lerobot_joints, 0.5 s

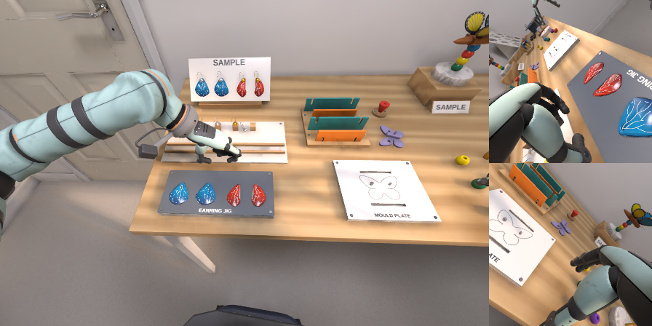R joints -16 86 41 136 95 -82 66, 418 -373 92, 0 0 -100, 100 0 0, 81, tips 13 -10 103, 18 89 104, 3 90 105. L joints 68 65 -43 115 117 -77 1, 483 124 50, 0 0 -100, -17 99 0, 21, tips 13 -16 90, 14 -63 91, 6 -36 63. Torso joints 131. Base. Head 9 38. Camera 223 12 425, 57 12 -81, 14 -99 -4
{"right_j1.pos": -16.4, "right_j2.pos": 85.8, "right_j3.pos": 41.4, "right_j4.pos": 135.8, "right_j5.pos": 95.0, "right_j6.pos": -82.0, "right_j7.pos": 65.9, "right_grip.pos": 100, "right_thumb_x.pos": 12.6, "right_thumb_y.pos": -10.3, "right_thumb_z.pos": 103.3, "right_index_x.pos": 17.8, "right_index_y.pos": 89.0, "right_index_z.pos": 104.3, "right_middle_x.pos": 3.4, "right_middle_y.pos": 89.6, "right_middle_z.pos": 105.3, "left_j1.pos": 67.9, "left_j2.pos": 65.1, "left_j3.pos": -43.1, "left_j4.pos": 115.4, "left_j5.pos": 116.8, "left_j6.pos": -77.1, "left_j7.pos": 0.7, "left_grip.pos": 26, "left_thumb_x.pos": 13.2, "left_thumb_y.pos": -16.2, "left_thumb_z.pos": 90.2, "left_index_x.pos": 13.5, "left_index_y.pos": -62.8, "left_index_z.pos": 91.3, "left_middle_x.pos": 5.5, "left_middle_y.pos": -36.4, "left_middle_z.pos": 62.5, "t1.pos": 130.9, "forward.pos": 0.0, "left.pos": 0.0, "turn_left.pos": 0.0, "pan.pos": 8.7, "tilt.pos": 37.9}

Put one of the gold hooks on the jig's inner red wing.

{"right_j1.pos": -16.5, "right_j2.pos": 85.7, "right_j3.pos": 41.5, "right_j4.pos": 135.8, "right_j5.pos": 95.0, "right_j6.pos": -82.1, "right_j7.pos": 65.9, "right_grip.pos": 100, "right_thumb_x.pos": 12.6, "right_thumb_y.pos": -10.3, "right_thumb_z.pos": 103.3, "right_index_x.pos": 17.8, "right_index_y.pos": 89.0, "right_index_z.pos": 104.3, "right_middle_x.pos": 3.4, "right_middle_y.pos": 89.6, "right_middle_z.pos": 105.3, "left_j1.pos": 72.7, "left_j2.pos": 60.9, "left_j3.pos": -42.2, "left_j4.pos": 87.3, "left_j5.pos": 126.7, "left_j6.pos": -85.9, "left_j7.pos": -16.2, "left_grip.pos": 26, "left_thumb_x.pos": 13.2, "left_thumb_y.pos": -16.3, "left_thumb_z.pos": 90.2, "left_index_x.pos": 13.2, "left_index_y.pos": -62.5, "left_index_z.pos": 91.3, "left_middle_x.pos": 5.5, "left_middle_y.pos": -36.4, "left_middle_z.pos": 62.6, "t1.pos": 130.9, "forward.pos": 0.0, "left.pos": 0.0, "turn_left.pos": 0.0, "pan.pos": 8.6, "tilt.pos": 37.9}
